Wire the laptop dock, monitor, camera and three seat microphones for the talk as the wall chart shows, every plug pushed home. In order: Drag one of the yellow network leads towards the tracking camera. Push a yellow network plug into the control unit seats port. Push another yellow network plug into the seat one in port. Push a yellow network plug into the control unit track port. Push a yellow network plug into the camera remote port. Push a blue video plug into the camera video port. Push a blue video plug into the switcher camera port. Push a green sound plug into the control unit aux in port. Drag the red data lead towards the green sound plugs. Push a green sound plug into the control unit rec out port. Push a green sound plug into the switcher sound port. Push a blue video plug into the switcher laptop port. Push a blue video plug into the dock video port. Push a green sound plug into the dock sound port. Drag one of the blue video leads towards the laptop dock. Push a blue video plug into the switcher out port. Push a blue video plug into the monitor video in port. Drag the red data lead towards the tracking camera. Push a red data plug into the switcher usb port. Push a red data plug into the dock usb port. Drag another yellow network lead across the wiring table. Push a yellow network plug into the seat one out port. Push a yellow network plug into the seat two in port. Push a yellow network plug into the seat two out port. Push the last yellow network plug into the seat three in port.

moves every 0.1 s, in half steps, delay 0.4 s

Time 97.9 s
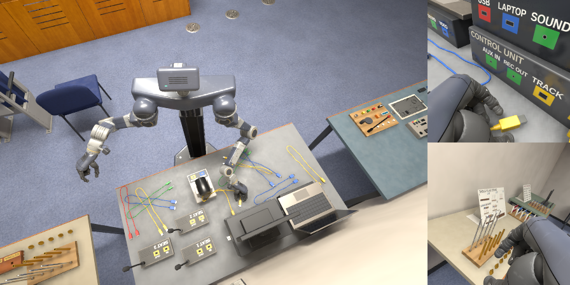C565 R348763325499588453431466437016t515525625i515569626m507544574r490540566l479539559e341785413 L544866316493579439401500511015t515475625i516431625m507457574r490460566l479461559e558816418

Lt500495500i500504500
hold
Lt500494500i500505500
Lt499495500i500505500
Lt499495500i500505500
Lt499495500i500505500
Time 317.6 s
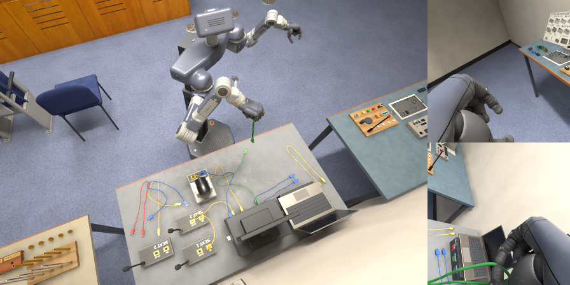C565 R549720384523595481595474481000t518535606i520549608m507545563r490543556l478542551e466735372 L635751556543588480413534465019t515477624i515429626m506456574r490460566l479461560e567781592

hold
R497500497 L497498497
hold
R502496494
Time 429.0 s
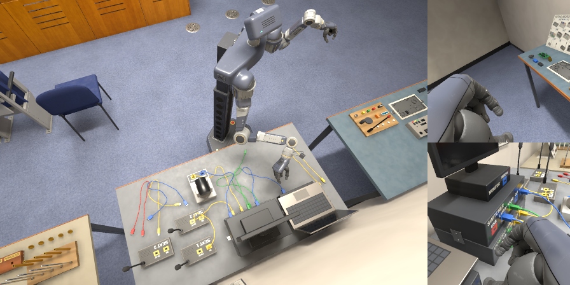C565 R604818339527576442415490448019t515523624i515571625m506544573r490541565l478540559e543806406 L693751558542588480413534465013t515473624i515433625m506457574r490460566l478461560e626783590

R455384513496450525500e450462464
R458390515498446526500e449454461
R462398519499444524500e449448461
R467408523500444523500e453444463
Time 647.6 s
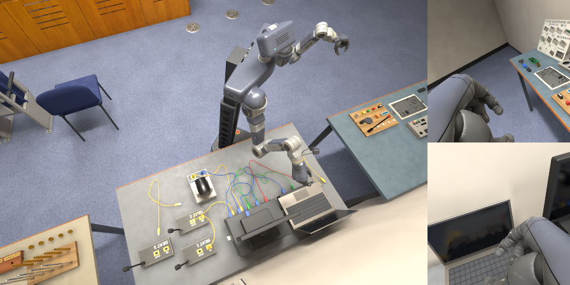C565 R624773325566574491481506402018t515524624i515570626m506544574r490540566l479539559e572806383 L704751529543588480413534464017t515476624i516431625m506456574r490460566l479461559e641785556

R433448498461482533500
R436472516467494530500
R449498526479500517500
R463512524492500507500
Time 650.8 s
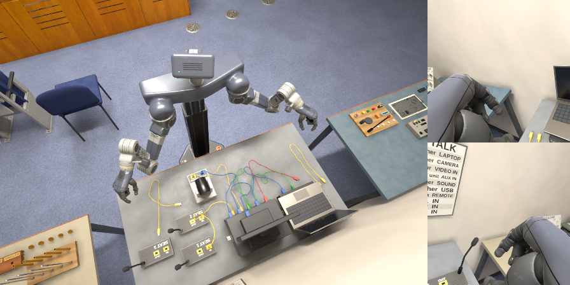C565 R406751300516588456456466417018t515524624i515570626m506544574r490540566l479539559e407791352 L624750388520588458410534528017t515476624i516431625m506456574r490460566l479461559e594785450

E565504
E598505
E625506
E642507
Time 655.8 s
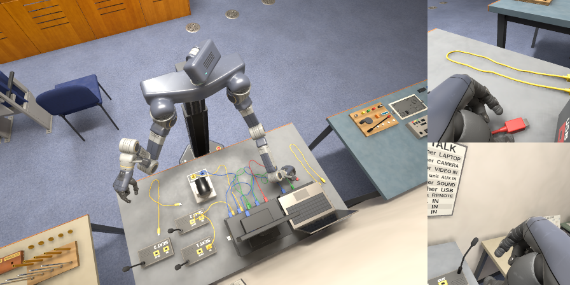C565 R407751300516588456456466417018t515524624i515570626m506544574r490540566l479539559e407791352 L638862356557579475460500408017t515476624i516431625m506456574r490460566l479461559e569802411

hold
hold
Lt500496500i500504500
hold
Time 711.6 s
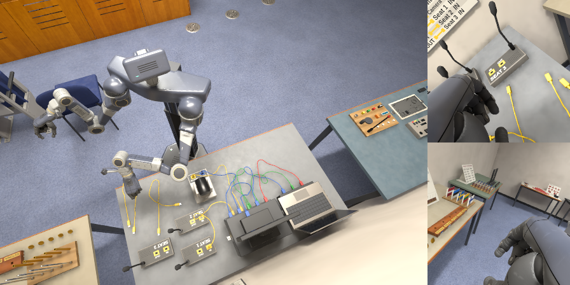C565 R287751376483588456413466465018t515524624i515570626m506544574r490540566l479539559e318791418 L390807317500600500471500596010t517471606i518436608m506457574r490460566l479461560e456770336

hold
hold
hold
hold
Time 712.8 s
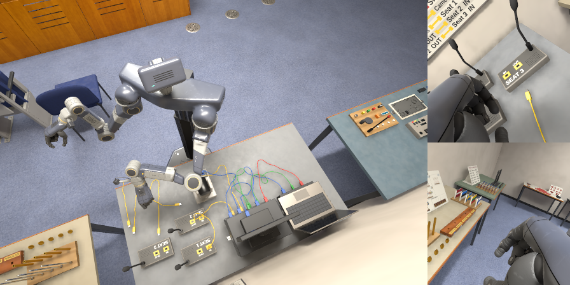C565 R302751364484588456413466464018t515524624i515570626m506544574r490540566l479539559e336791405 L406807306500600500471500596010t517471606i518435608m506457574r490460566l479461560e474770323

R506516501e501520498 L504518500e500520500
R504530500e500532500 L504530502e500532500
R502542501e502542501 L501542503e500540500
R501550503e508552502 L501550503e501546503
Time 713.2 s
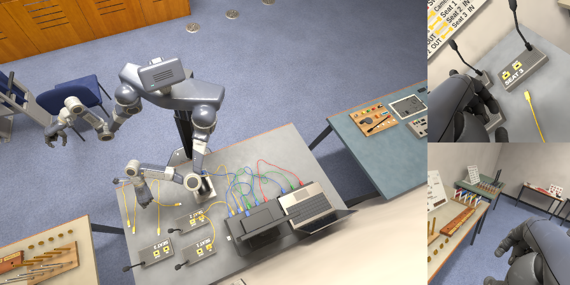C565 R301752365484588456413466465018t515524624i515570626m506544574r490540566l479539559e336792405 L405807306500600500471500596010t517471606i518435608m506457574r490460566l479461560e474771323

R503548504e508550502 L504548502e501546503
R505542503e504544500 L504542502e502542501
R504538502e500540500 L504540502e500540500
R504538502e500540500 L504540502e500540500
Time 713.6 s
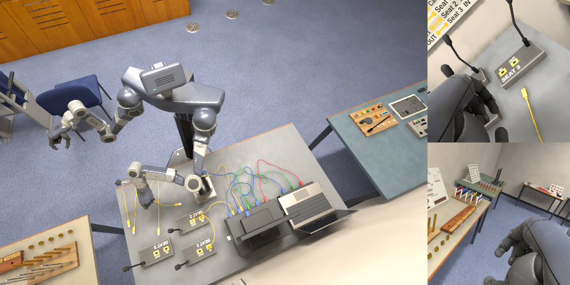C565 R301759365484588456413466464018t515524624i515570626m506544574r490540566l479539559e336798406 L405815306500600500471500596010t517471606i518435608m506457574r490460566l479461560e474776323

R502536501e499538497 L504536502e500538500
R504536502e499538497 L502536501e500538500
R504538502e500540500 L502538501e498540499
R504538502e500540500 L502538501e500540500
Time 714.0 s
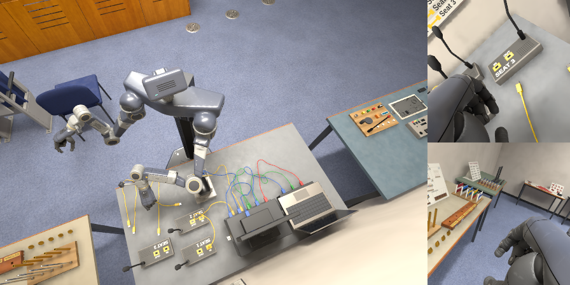C565 R302770365484588456413466464018t515524624i515570626m506544574r490540566l479539559e337810406 L405826307500600500471500596010t517471606i518435608m506457574r490460566l479461560e474788324

R504536502e499538497 L504536502e500540500
R504538502e501540498 L504540502e500540500
R502538501e500540500 L502540501e500540500
R502536501e498538499 L502538501e498540499
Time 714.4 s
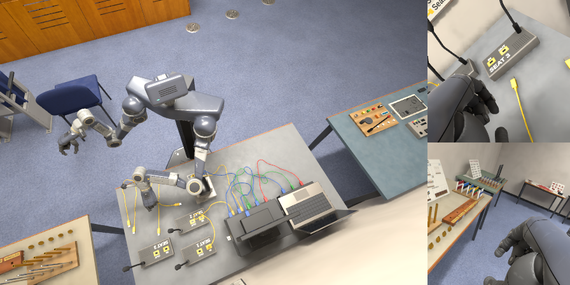C565 R302778365484588456413466464018t515524624i515570626m506544574r490540566l479539559e337817406 L405833306500600500471500596010t517471606i518435608m506457574r490460566l479461560e474795324

R504532502e495536497 L502532501e498538499
R504526502e491528496 L504526502e499532497
R504514502e494516495 L504514502e499518497
hold
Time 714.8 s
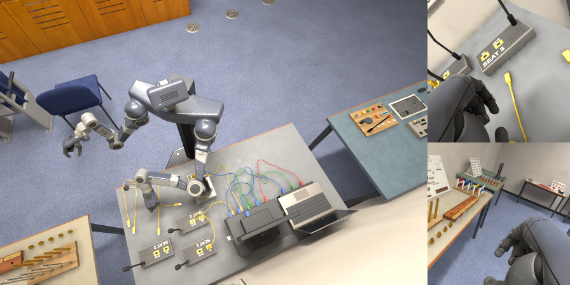C565 R301788365484588456413466464018t515524624i515570626m506544574r490540566l479539559e337827406 L405843306500600500471500596010t517471606i518435608m506457574r490460566l479461560e474806324

hold
hold
hold
hold
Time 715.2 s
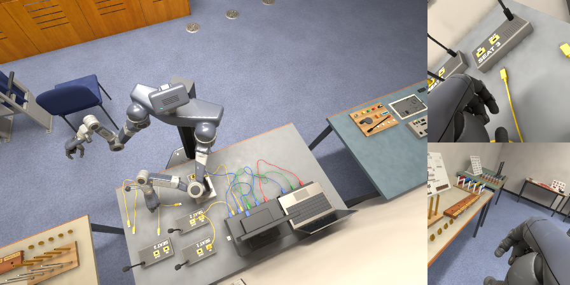C565 R302791365484588456413466464018t515524624i515570626m506544574r490540566l479539559e335831405 L405847306500600500471500596010t517471606i518435608m506457574r490460566l479461560e474810323

L505474494
L513446486500502500500
L529422471500516500500
L544412457500532500500
L560412451500544500500e592454479
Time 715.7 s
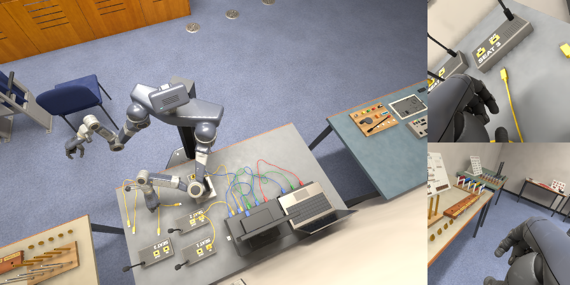C565 R302791365484588456413466464018t515524624i515570626m506544574r490540566l479539559e336831405 L406847306500600500471500596010t517471606i518435608m506457574r490460566l479461560e474810323

R504498502 L571418452500552500500
L579432459500558500500
L582446466500560500500
L586460472500560500500
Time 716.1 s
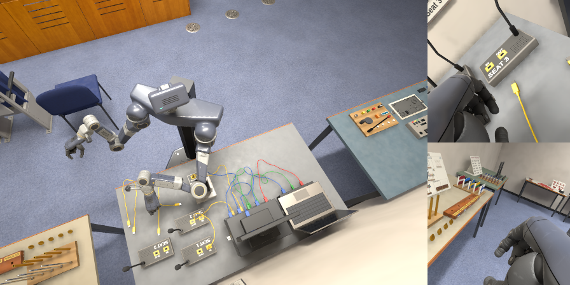C565 R302791365484588456413466464018t515524624i515570626m506544574r490540566l479539559e336831405 L412829299500600500487500599010t517471606i518435608m506457574r490460566l479461560e486801319

L588474477500558500500e608514537
L589492484500558500500
L590506491500560500500
L594526497500560500500
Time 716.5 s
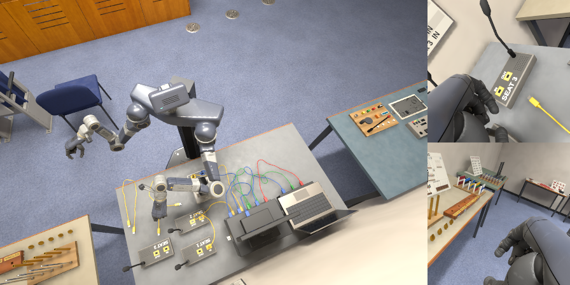C565 R302791365484588456413466464018t515524624i515570626m506544574r490540566l479539559e336831405 L427817291500600500524500597010t517471606i518435608m506457574r490460566l479461560e505798320

L594546502500558500500
L585572507500554500500
L574592508500548500500e530560565
L555602510499536497500e517556559
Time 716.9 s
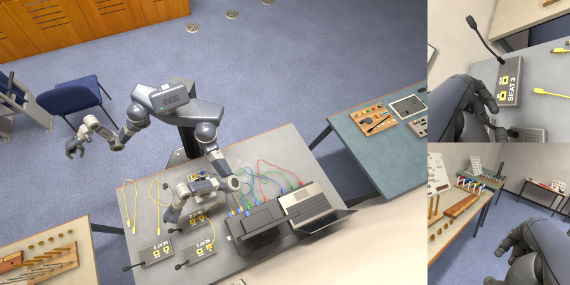C565 R302791365484588456413466464018t515524624i515570626m506544574r490540566l479539559e336831405 L446814287500600500563500578010t517471606i518435608m506457574r490460566l479461560e526804329

L538602509498522499500e505552551
L519584507
L507558503
L503530504
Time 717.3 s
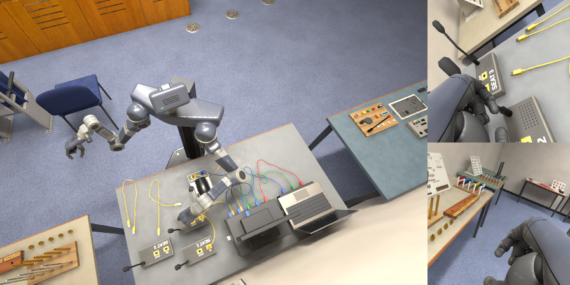C565 R302791365484588456413466464018t515524624i515570626m506544574r490540566l479539559e336831405 L464829287499600500588501547010t517471606i518435608m506457574r490460566l479461560e536817344

hold
hold
hold
hold
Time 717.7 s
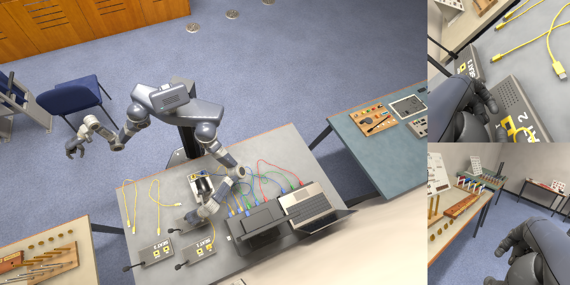C565 R302791365484588456413466464018t515524624i515570626m506544574r490540566l479539559e336831405 L469848288499600500592501538010t517471606i518435608m506457574r490460566l479461560e536827353

L500518500501502498500
L501538498
L501544498
L503540499
R501498503 L502532501
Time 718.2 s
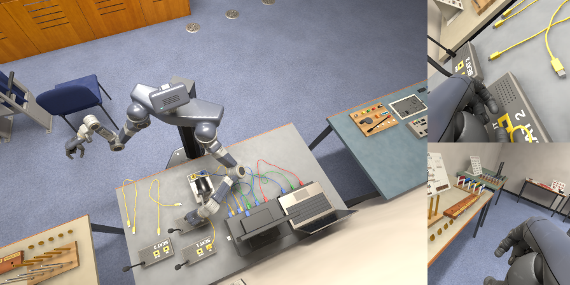C565 R302791365484588456413466464018t515524624i515570626m506544574r490540566l479539559e336831405 L469849288500600500592500538010t517471606i518435608m506457574r490460566l479461560e536828354

L501524503
L499520502
L499516502
L499510502
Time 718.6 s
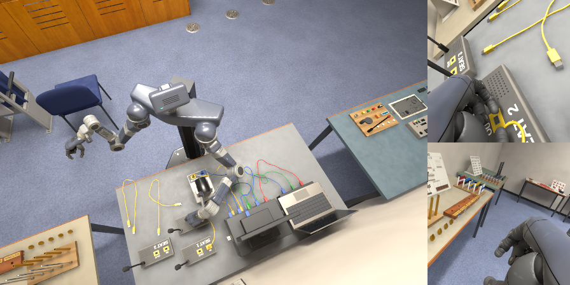C565 R302791365484588456413466464018t515524624i515570626m506544574r490540566l479539559e336831405 L470857288500600500593500537010t517471606i518435608m506457574r490460566l479461560e534831356

hold
hold
Lt500496500i500503501
Lt500495500i500504501
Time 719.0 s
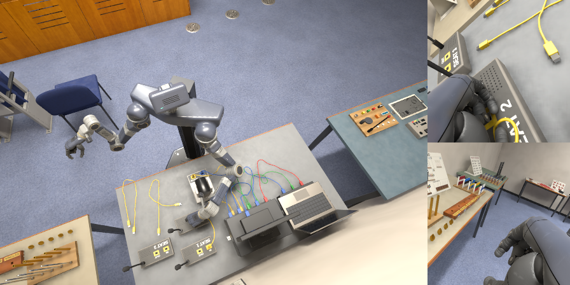C565 R302791365484588456413466464018t515524624i515570626m506544574r490540566l479539559e336831405 L469862288500600500593500538010t517471606i518435608m506457574r490460566l479461560e533833357

L501500503501502498500
Li500505500
Lt500498500i501505500
L504502502500500500500i501505500
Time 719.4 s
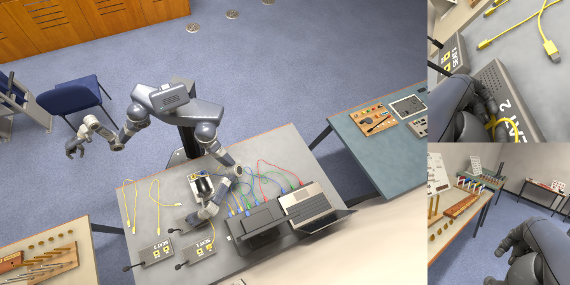C565 R302791365484588456413466464018t515524624i515570626m506544574r490540566l479539559e336831405 L469862288500600500593500538007t517469606i518437607m506457574r490460566l479461560e533833357

Lt500498500i500504500
Lt500498500i500504501
Lt500497500i500504501
L501502503t500497500i500504500
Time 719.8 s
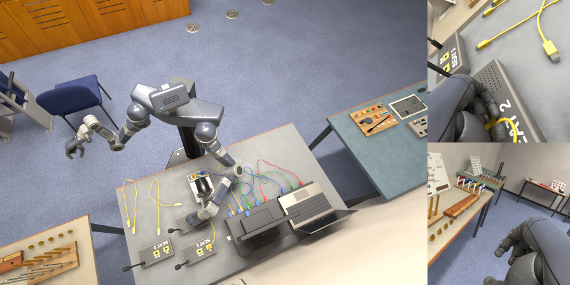C565 R302791365484588456413466464018t515524624i515570626m506544574r490540566l479539559e336831405 L469862288501600500593499537000t517465606i519443607m506457574r490460566l479461560e533833357

L501502503t500497500i501504500
Lt500496500i501504499
Lt500496500i501504499
Lt500499499i500501499
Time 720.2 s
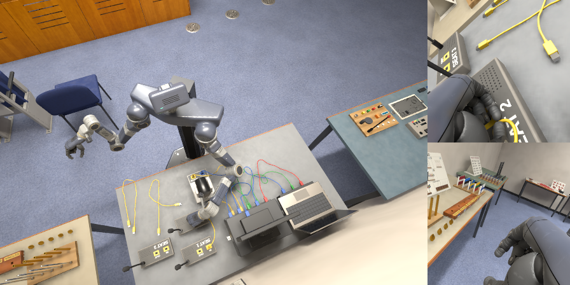C565 R302791365484588456413466464018t515524624i515570626m506544574r490540566l479539559e336831405 L469862288500600500593500537000t517463606i519447608m506457574r490460566l479461560e533833357

Lt500497498i500504498m500500499r500500498l500500499
Lt500495497i500505497m500500497r500500497l500500497
hold
Lm500500497r500500497l501500497
Lm500500497r500500497l501500498
Lm500500497l500500498
Lm500500497r500500497l500500498
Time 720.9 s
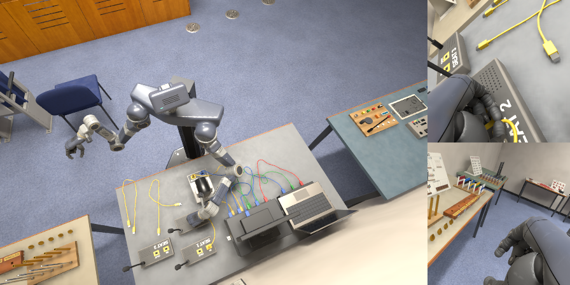C565 R302791365484588456413466464018t515524624i515570626m506544574r490540566l479539559e336831405 L469862288500600500593499537000t517462607i519448608m506457572r490460564l479461558e533833357

Lt501494497i501506497m500500497l500499498
L501494503t501491495i502508495m500500497r500499498e506492496
L501486503i502509495m500500497r500499498l500499498
L502474501t501490495m500500497r500499498
L502468501m500499498l500499498
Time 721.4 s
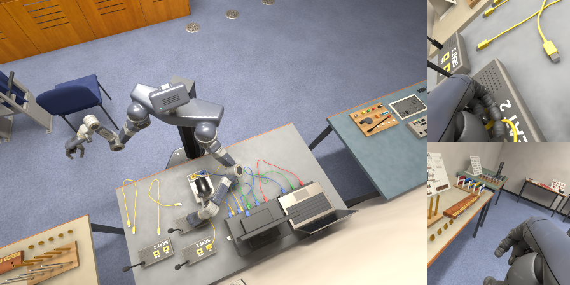C565 R302791365484588456413466464018t515524624i515570626m506544574r490540566l479539559e336831405 L469862288500600500593500537000t517462607i519448608m507456568r490460560l479461554e533833357

L501468503m500499498r500499498
L501470503l500499499
L499482502r499499499
L499494502r499498499
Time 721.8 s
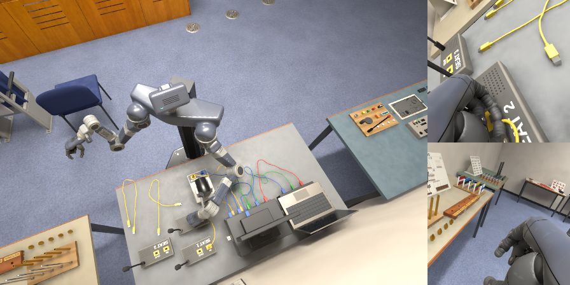C565 R302791365484588456413466464018t515524624i515570626m506544574r490540566l479539559e336831405 L470858288501600500593499537000t518462607i519448608m507456564r490459558l479459552e534831356

hold
hold
L524500511
L544500520
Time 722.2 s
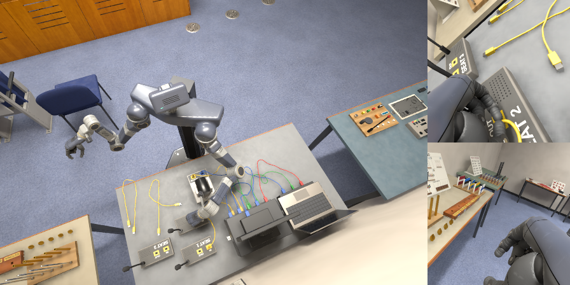C565 R302791365484588456413466464018t515524624i515570626m506544574r490540566l479539559e336831405 L469854288501600500593499537000t517461607i519448608m507455563r490458556l478458551e535829354

L554500525
L554500525
L554500525e521502536
L555500524
L557502524
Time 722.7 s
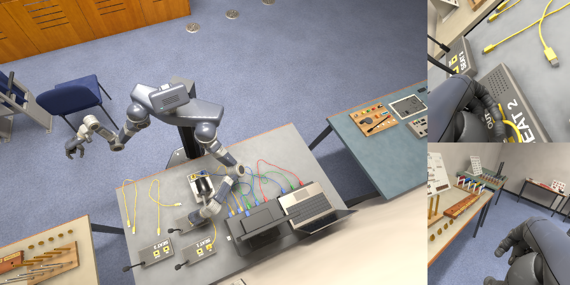C565 R302791365484588456413466464018t515524624i515570626m506544574r490540566l479539559e336831405 L474854290501600500593499537000t518461607i519448608m507455563r490457556l478458551e536830358

L554502525
L549506523
L540514519
L527526513i502509494
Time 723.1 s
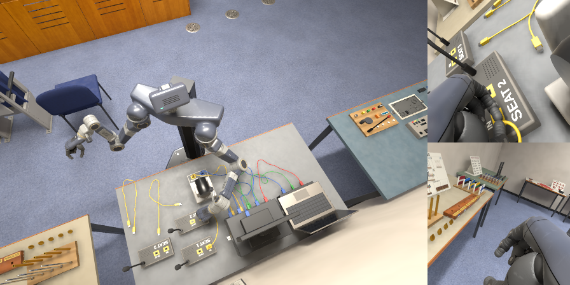C565 R302791365484588456413466464018t515524624i515570626m506544574r490540566l479539559e336831405 L486854295501600500593499537000t518461607i519448608m507455563r490457556l478458551e540831366

L515536507
L505538504
L503534504e495508511
L501520503
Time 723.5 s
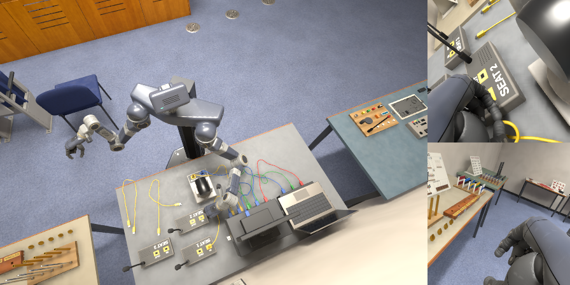C565 R302791365484588456413466464018t515524624i515570626m506544574r490540566l479539559e336831405 L497856300501600500593499537000t518461607i519448608m507455563r490457556l478458551e541834375

hold
hold
hold
L499506502
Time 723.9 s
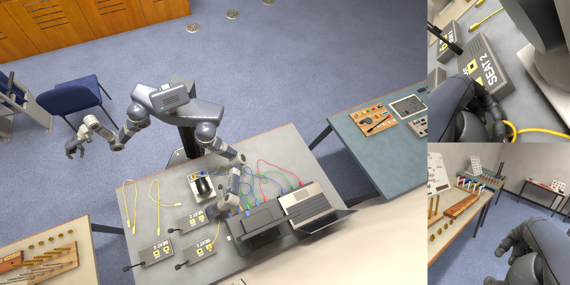C565 R302791365484588456413466464018t515524624i515570626m506544574r490540566l479539559e336831405 L498863300501600500593499537000t518461607i519448608m507455563r490457556l478458551e540836377

L501514503
L501516503
L502512501
L502506501
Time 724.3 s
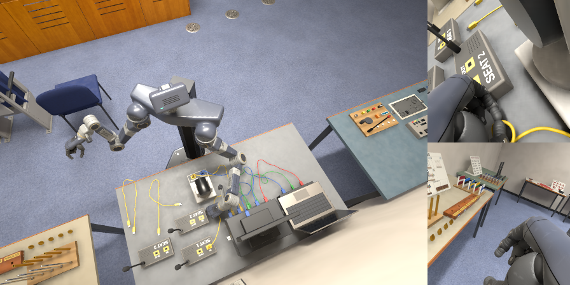C565 R302791365484588456413466464018t515524624i515570626m506544574r490540566l479539559e336831405 L498865300501600500593499537000t518461607i519448608m507455563r490457556l478458551e540836377

hold
L499500502
hold
hold
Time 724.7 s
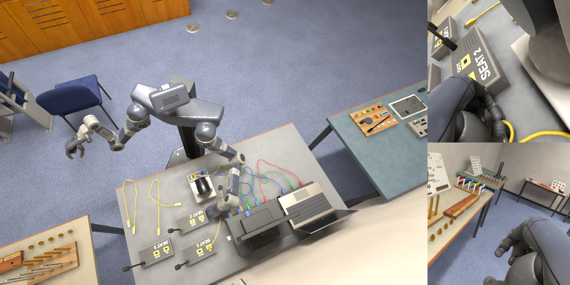C565 R302791365484588456413466464018t515524624i515570626m506544574r490540566l479539559e336831405 L498868300501600500593499537000t518461607i519448608m507455563r490457556l478458551e539837378

hold
Lt501492495i502507495m500500501r500500501
Lt500499498i500499498m500501505r500501502l501502502
Lt500507499i498490499m500501506r500501505l501503505
Lt499511501i497487500m500502508r500502505l501502508
Lt499511502i497487501m500500507r500501504l500501506
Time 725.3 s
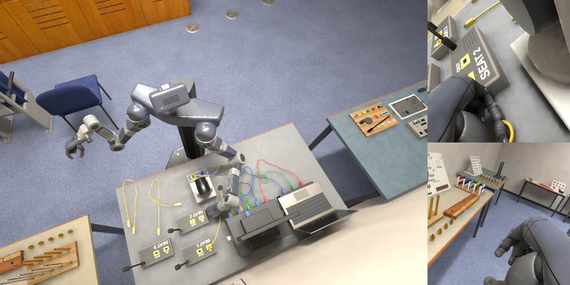C565 R302791365484588456413466464018t515524624i515570626m506544574r490540566l479539559e336831405 L498868300501600500593499537000t518461607i519448608m507455563r490457556l478458551e539837378

Lt500506500i498490500
Lt500501499i498492500r500500502
Li498493500r500500502
Li498494501r500500502
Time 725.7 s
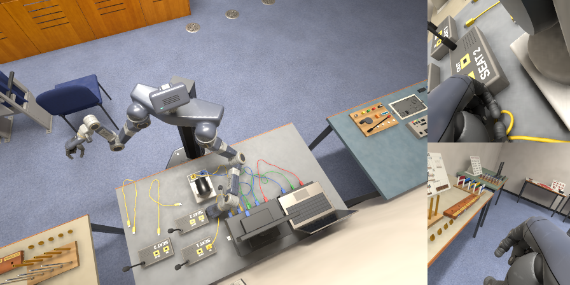C565 R302791365484588456413466464018t515524624i515570626m506544574r490540566l479539559e336831405 L498868300501600500593499537002t518467606i519441607m507457569r490458561l479461556e539837378

Lr500500502
Li498495502
hold
L494490499r500501501
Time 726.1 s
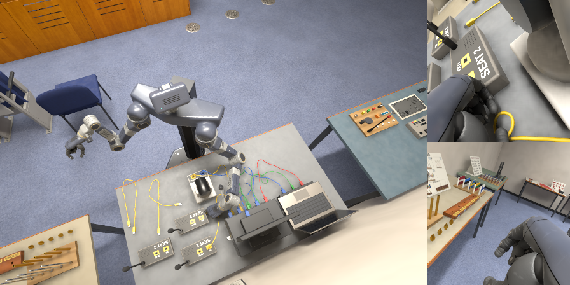C565 R302791365484588456413466464018t515524624i515570626m506544574r490540566l479539559e336831405 L499868301500600500593500537011t518471606i518435606m507456574r490459563l478461559e539837379

L492470498
L491454500i499497501
L493446501i499500500
L494446499i501504499
L492448498
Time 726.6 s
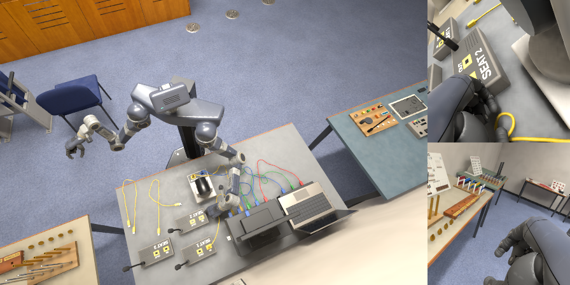C565 R302791365484588456413466464018t515524624i515570626m506544574r490540566l479539559e336831405 L499866300500600500593500537012t518471606i517432608m507456574r490460566l478461559e539837378

L488446497i501504499e517472473
L481444493i500502500e517468468
L474442490
L467442489
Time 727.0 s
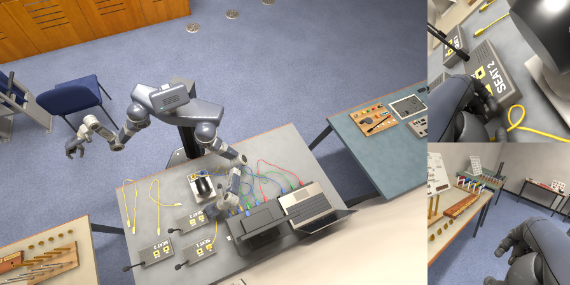C565 R302791365484588456413466465018t515524624i515570626m506544574r490540566l479539559e336831405 L497855300501600500593499537012t518472606i517432608m507456574r490460566l478461559e542833374

L467444489
L471452491
L480466495
L492484498
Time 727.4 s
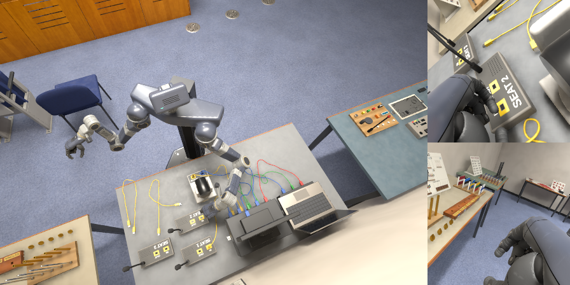C565 R302791365484588456413466464018t515524624i515570626m506544574r490540566l479539559e336831405 L492843298501600500593499537011t518471606i517434608m507456574r490460566l478461559e545827367

hold
hold
hold
Lt500503505i499496506
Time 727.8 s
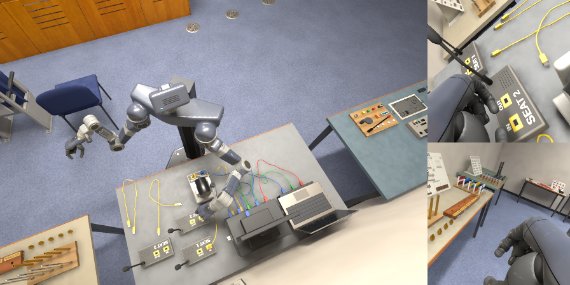C565 R302791365484588456413466464018t515524624i515570626m506544574r490540566l479539559e336831405 L487834296501600500593499537011t517471606i517434608m507456574r490460566l478461559e545822359

Lt500513514i497484515
Lt499528518i497469516
Lt498535511i499466508
Lt498528503i501478501
Li501491499
Lt499506499
